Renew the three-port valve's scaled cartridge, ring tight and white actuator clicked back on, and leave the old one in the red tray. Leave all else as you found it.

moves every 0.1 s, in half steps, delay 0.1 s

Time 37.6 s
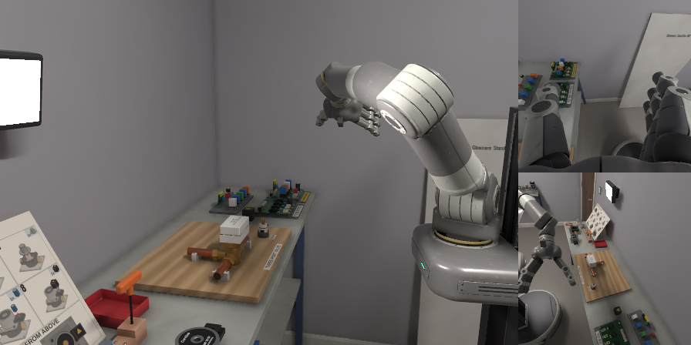C512 R574530595531546583594500465152t500408676i530590678m500590678r470590678e569506441

hold
B495500500
B482500500
B469500500
B465500500
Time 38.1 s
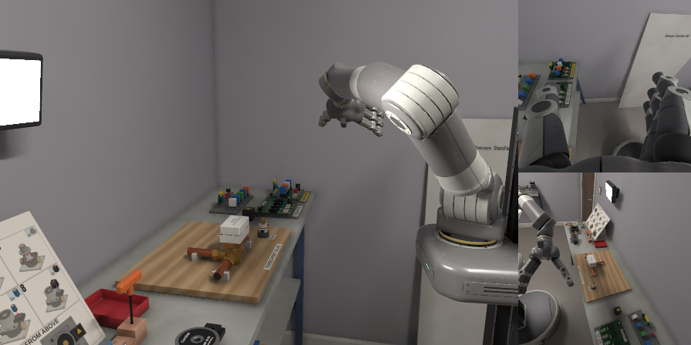C512 R578530594531546583594499465152t500408676i530590678m500590678r470590678e572506440

B471500500
B486500500
hold
hold
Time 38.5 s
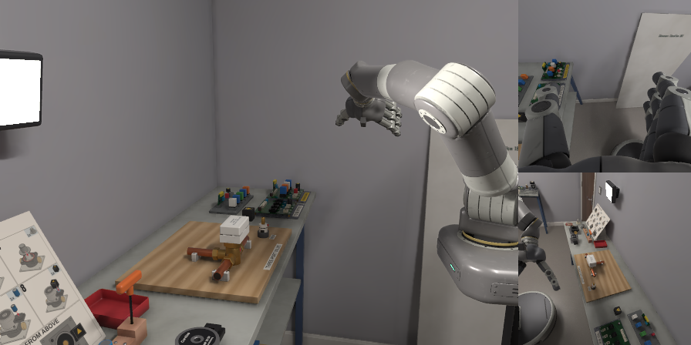C512 R589530592531546583594500465152t500408676i530590678m500590678r470590678e584506438

hold
hold
hold
hold
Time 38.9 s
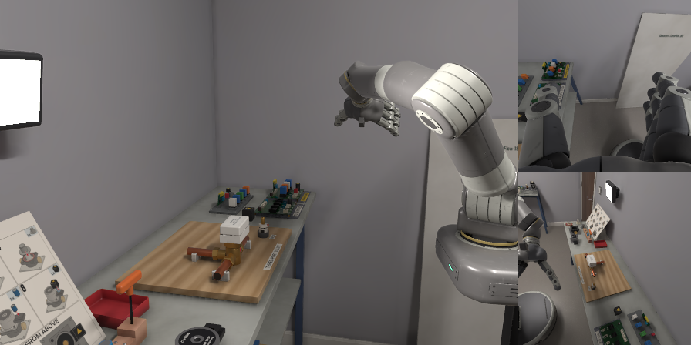C512 R588530593531546583594500465152t500408676i530590678m500590678r470590678e583506438

Ri500502499r500502499
Ri500510495r500510495
Ri500520490r500520490
Ri500523487r500523487
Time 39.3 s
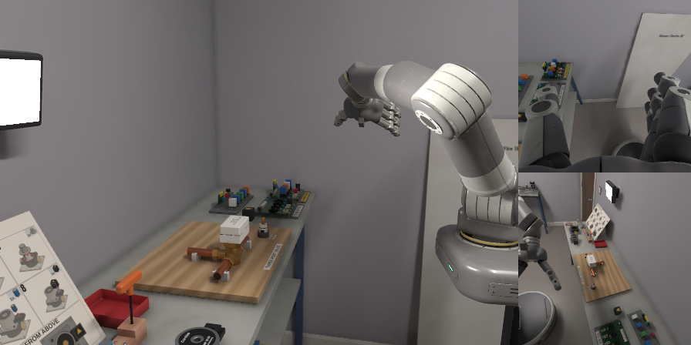C512 R588530593531546583594500465152t500408676i530595676m500590678r470595676e583506438

Ri500525484r500525484
Ri500516489r500516489
Ri500511491r500511491
hold
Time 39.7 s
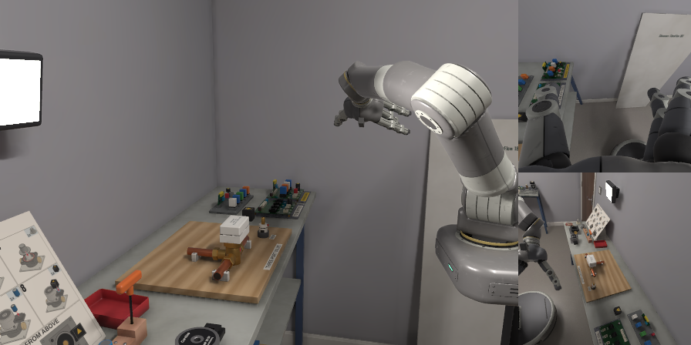C512 R588530593531546583594500465152t500407676i530622660m500590678r470622660e583506438

hold
Ri500501499r500501499
hold
R501502502
R501504502498500501500
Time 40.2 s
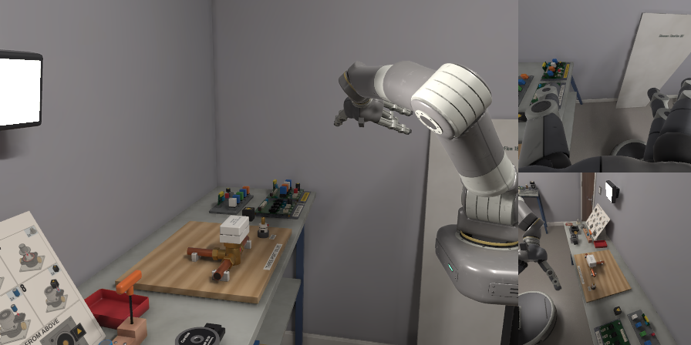C512 R588530593531546583594500465152t500407676i530625657m500590678r470625657e583506438

R500506504497502502500
R500508504496502500500
R500510507496500500500e492498510
R502510506495500503500e490500511
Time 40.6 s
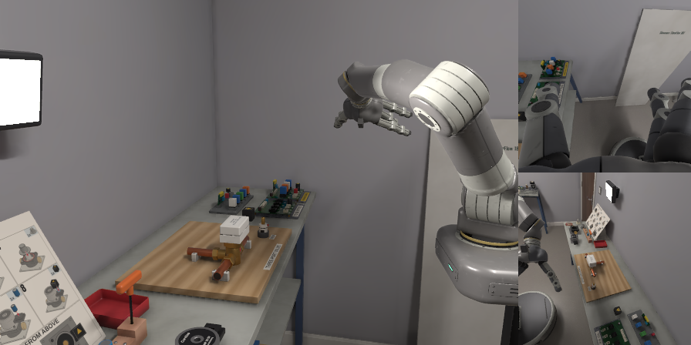C512 R588532594531549581594499465152t500407676i530625657m500590678r470625657e582505440

R502512506495502503500e492496514
R501514509494502502500e494492516
R502516511492502503500e493492519
R501518509490502504500e491492520
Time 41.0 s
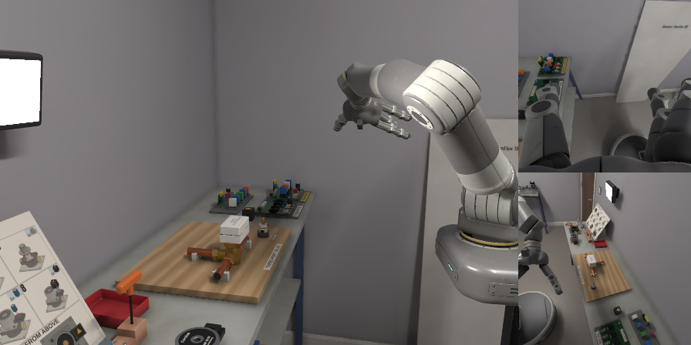C512 R589535595531553579593500463152t500407676i530625657m500590678r470625657e581504442

R501518509490502504500e492492521
R500520512490502504500e493490523
R499522513490500504500e492490524
R499522513490500506500e491488527
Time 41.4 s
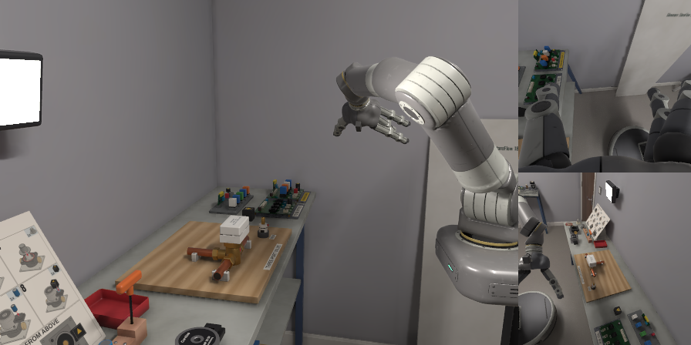C512 R589540598531560574593499462152t500407676i530625657m500590678r470625657e578502448

R499524513488502508500e492488529
R500524514488502508500e493488533
R498524515486500509500e493486533
R497526514486500509500e494486535
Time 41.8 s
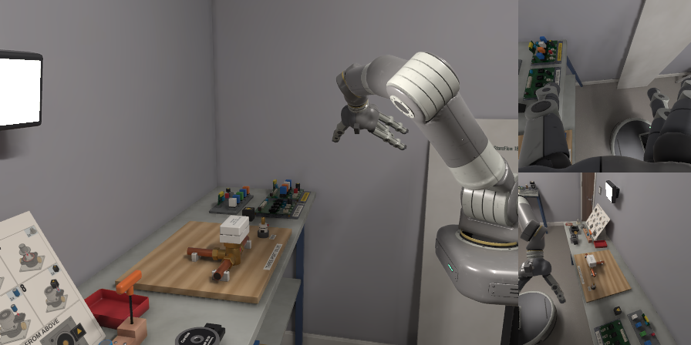C512 R588545600529567569592501461152t500407676i530625657m500590678r470625657e577500453

R495526515486500509500e495486537
R494526516486500511500e496484538
R494524516486500511500e497484540
R492524517485498514500e500484540
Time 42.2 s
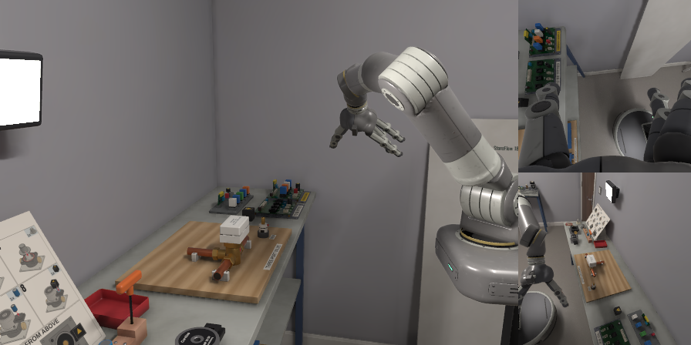C512 R587551603524576561592503460152t500407676i530625657m500590678r470625657e575498462

R490522518486498516500e501484542
R490522518486498516500e502484544
R486520519486496516500e505482544
R484516520487496517500e507482545
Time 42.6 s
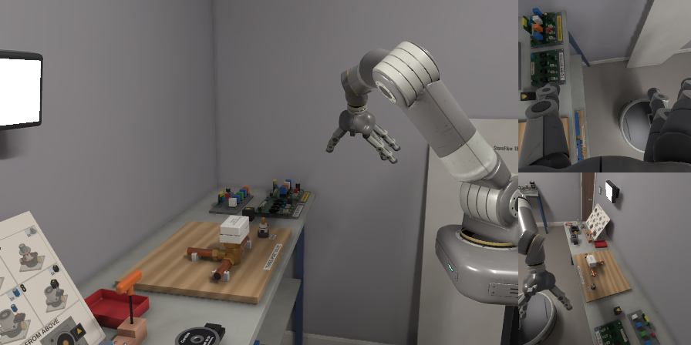C512 R584556607514584552592509461152t500407676i530625657m500590678r470625657e575494471

R485512521488496519500e508482547
R483510522488494522500e508482547
R482506523489494524500e511482547
R481500526492494524500e516482547
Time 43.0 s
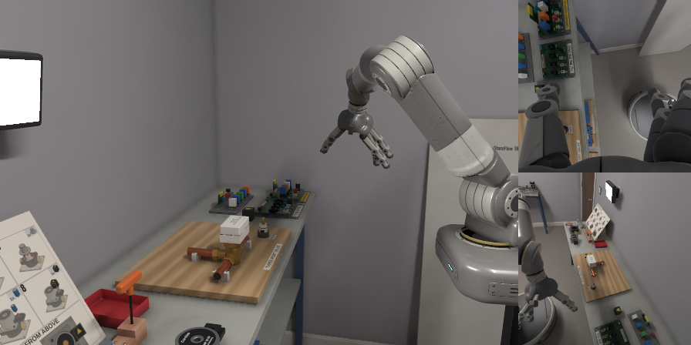C512 R580559612499590544591519463152t500407676i530625657m500590678r470625657e576491482

R481496526492492524500e520482546
R479490527493490526500e523482547
R478484528496490527500e524482546
R476480529498488527500e526482545
